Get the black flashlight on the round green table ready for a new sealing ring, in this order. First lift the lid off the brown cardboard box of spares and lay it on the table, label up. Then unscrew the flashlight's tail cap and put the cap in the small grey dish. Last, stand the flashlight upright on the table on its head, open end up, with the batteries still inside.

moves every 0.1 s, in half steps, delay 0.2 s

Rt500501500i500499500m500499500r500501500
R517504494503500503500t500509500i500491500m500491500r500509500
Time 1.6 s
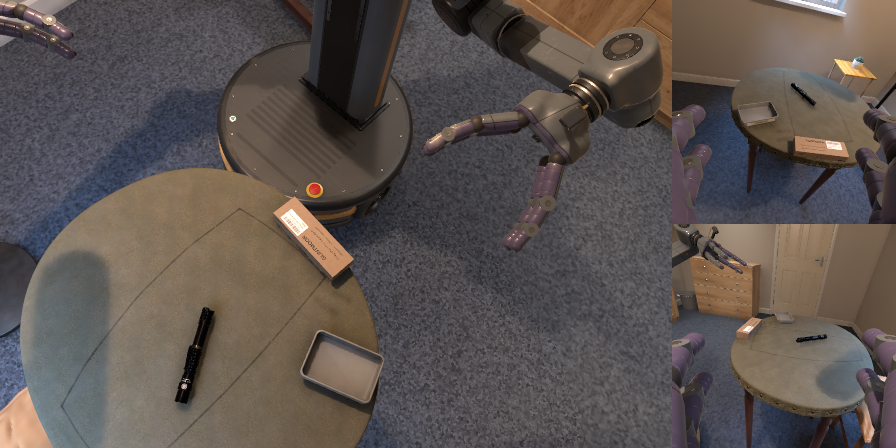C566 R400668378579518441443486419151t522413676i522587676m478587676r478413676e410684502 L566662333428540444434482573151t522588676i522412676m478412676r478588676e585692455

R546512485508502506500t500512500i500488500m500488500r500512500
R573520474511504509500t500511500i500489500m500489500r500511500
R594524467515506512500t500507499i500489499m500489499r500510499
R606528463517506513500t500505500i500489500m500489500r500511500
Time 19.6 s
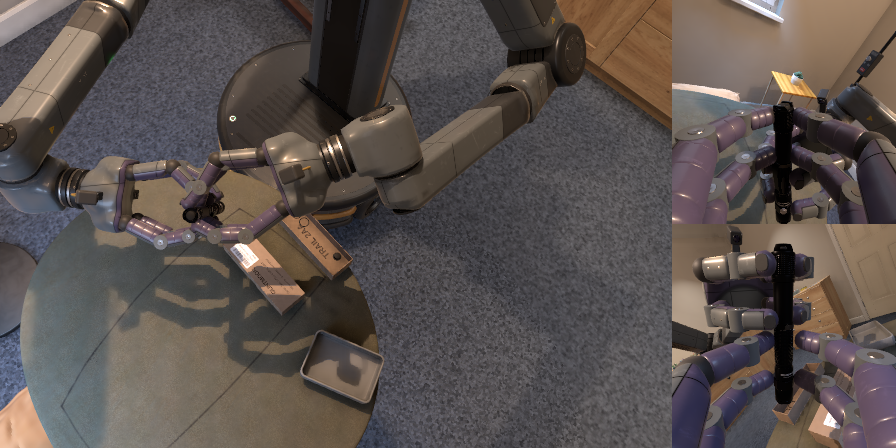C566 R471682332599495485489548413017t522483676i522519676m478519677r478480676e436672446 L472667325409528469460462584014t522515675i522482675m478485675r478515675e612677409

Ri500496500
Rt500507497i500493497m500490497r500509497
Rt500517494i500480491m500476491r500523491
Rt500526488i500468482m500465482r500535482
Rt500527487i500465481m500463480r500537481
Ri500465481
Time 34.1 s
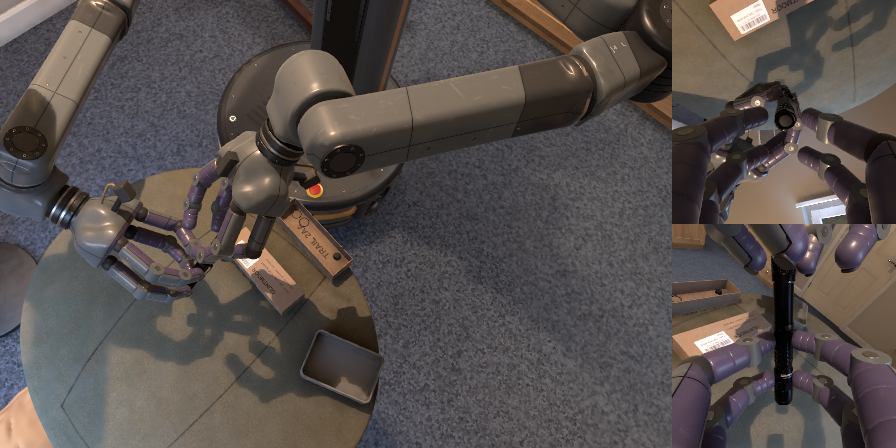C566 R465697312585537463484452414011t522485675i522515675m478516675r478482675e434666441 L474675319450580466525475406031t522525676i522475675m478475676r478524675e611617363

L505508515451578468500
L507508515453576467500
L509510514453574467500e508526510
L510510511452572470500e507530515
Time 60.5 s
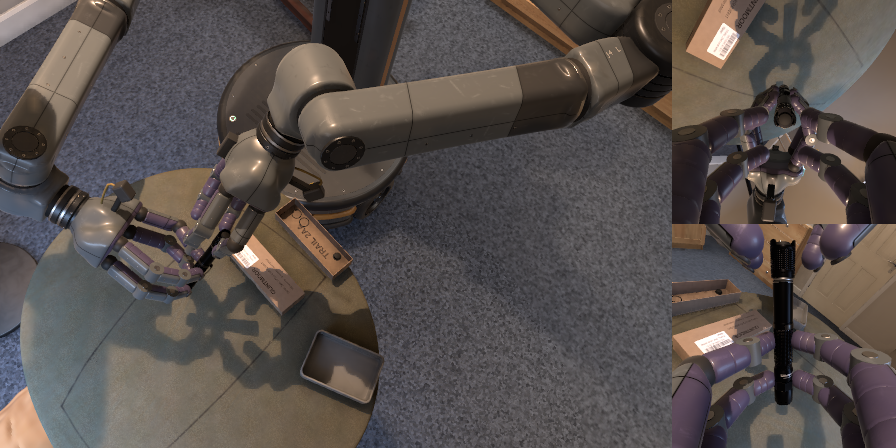C566 R465697312585537463484452414011t522485676i522515675m478516675r478482675e434665441 L474675322449579466486453413031t522525676i522475676m478476676r478525676e612621364

L512512511453574467500e506532513
L513512508451574468500e507530515
L512510504452574470500
L515508501454572469500
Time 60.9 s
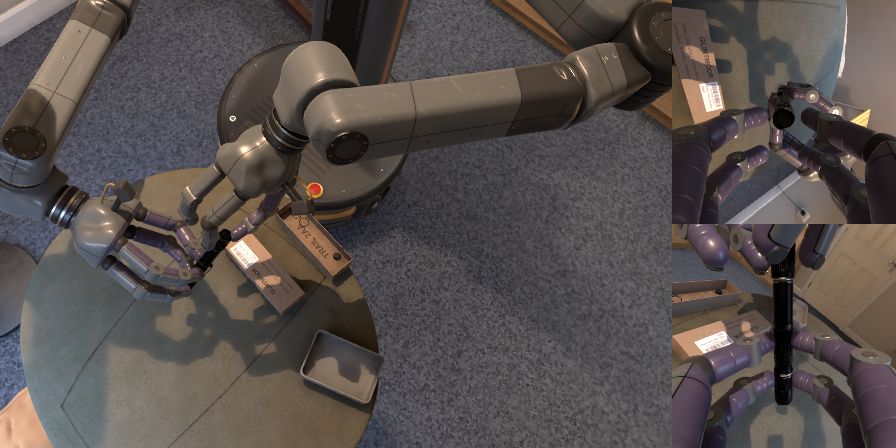C566 R465697312585537463484452414011t522485676i522515675m478516675r478482675e434665441 L476678325450580466432439458031t522525676i522475676m478475676r478525676e613627366

L515506499454570469500
L514508497454570469500
L515506493456572468500
L514504491456572468500
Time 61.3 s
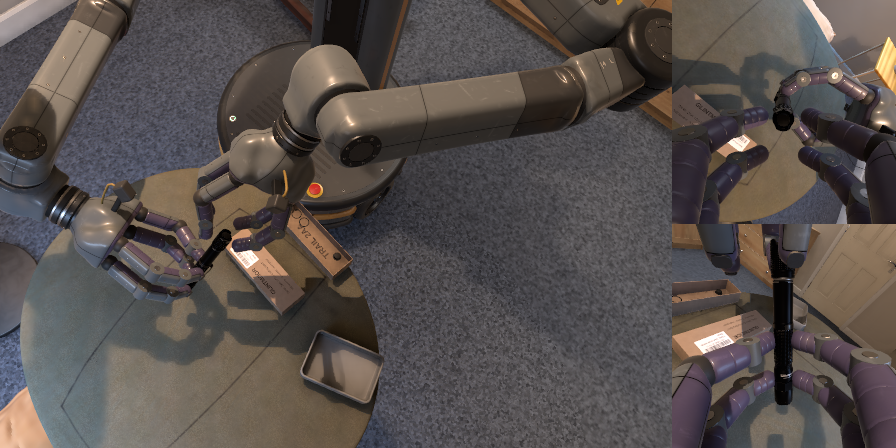C566 R465697312585537463484452414011t522485676i522515675m478516675r478482675e434665441 L479680325450579466414455523031t522525676i522475676m478475676r478525676e616633370

L511502490455572471500
L511500488455572471500
L510498486454570469500
L505498484454572469500
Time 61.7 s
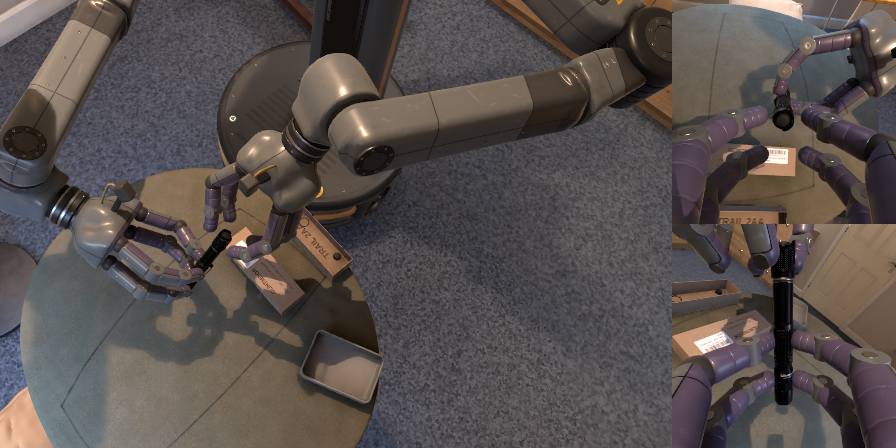C566 R465697312585537463484452414011t522485676i522515675m478516675r478482675e434665441 L482681323449579466436492576031t522525676i522475676m478475676r478525676e618635373

L503496482454574469500e500480494
L501492485451574468500e499476492
L499492485451574468500
L497490486453574467500
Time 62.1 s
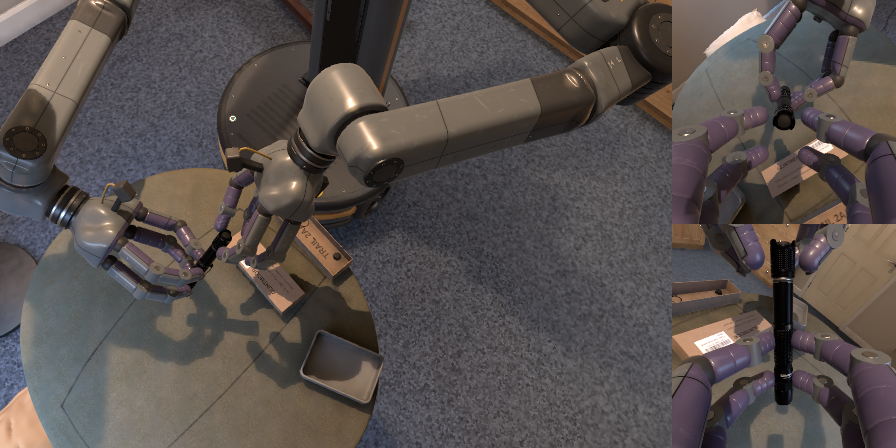C566 R465697312585537463484452414011t522485676i522515675m478516675r478482675e434665441 L483680319450579466489533594031t522525676i522475676m478475676r478525676e618632373

L493488485451576468500
L490490489451578468500
L492492494465554478500
L496496499487522492500
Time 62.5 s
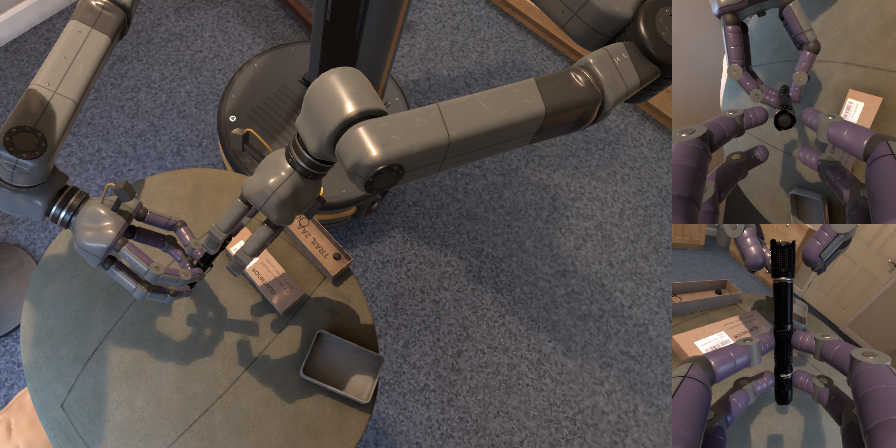C566 R465697312585537463484452414011t522485676i522515675m478516675r478482675e434666441 L483678316450579466549559564031t522525676i522475676m478475676r478525676e617628370

L500498500497504499500
hold
hold
hold
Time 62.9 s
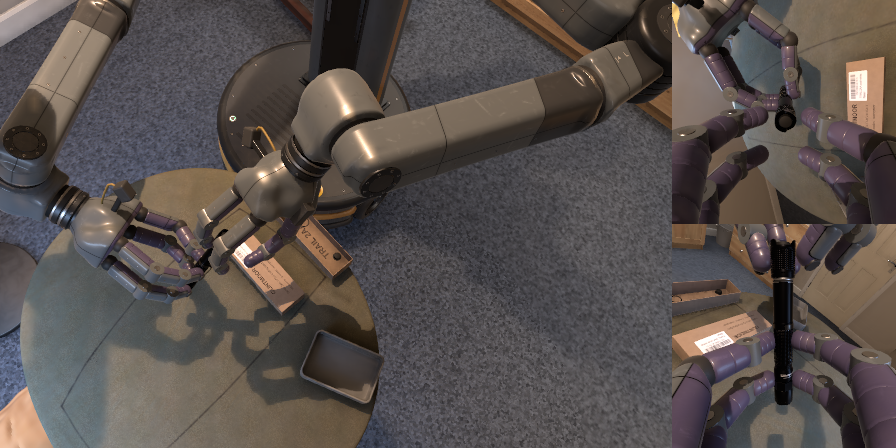C566 R465697312585537463484452414011t522485676i522515675m478516675r478482675e434666441 L482677315450579466568561540031t522525676i522475676m478475676r478525676e616626369

Lt500495500i500505500m500505500r500496500
hold
Lt500495500i500505500m500505500r500496500
Rt500525487 Lt500495500i500505500m500505500r500496500
Lt500495500i500505500m500505500r500496500
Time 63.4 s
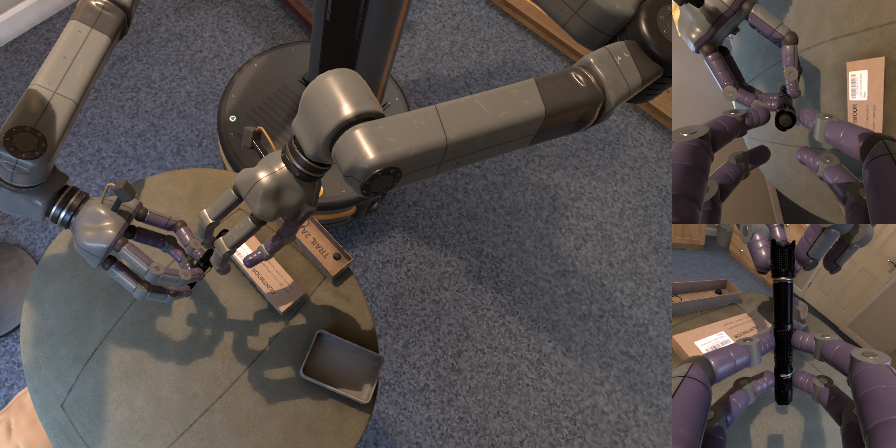C566 R465697312585537463484452414011t522485676i522515675m478516675r478482675e434666441 L482677315450579466568561541024t522521676i522478676m478478676r478522676e616626369

Lt500501500r500496500
Lt500494498i500508497m500507497r500493498
Lt500486494i500518492m500516492r500484493
L501500502503496501500t500482492i500522489m500520490r500480490
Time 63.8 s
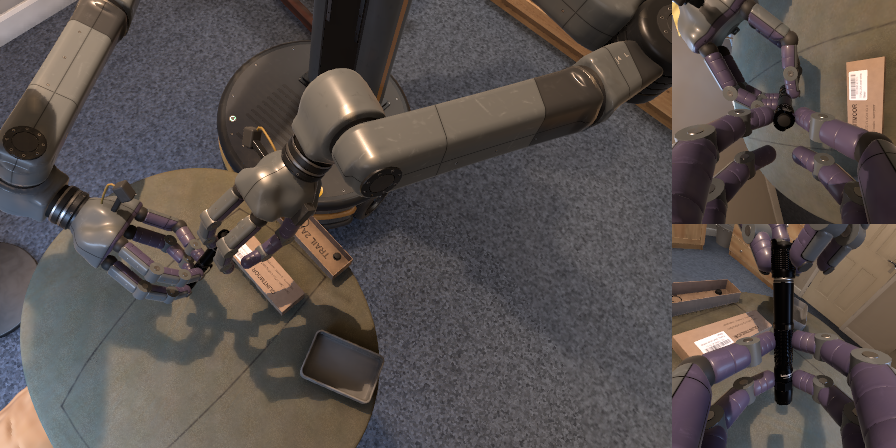C566 R465697312585537463484452414011t522485675i522515675m478516675r478482675e434666441 L482677315450579466568561541018t522519677i522481676m478484676r478518676e616626369

L503502503511482507500t500485493i500520491m500513494r500487494
L504504505521466514500t500485495i500520492m500509497r500491497
L507506508535446522500t500486495m500508497r500492497
L508508512544430530500i500519492m500508497
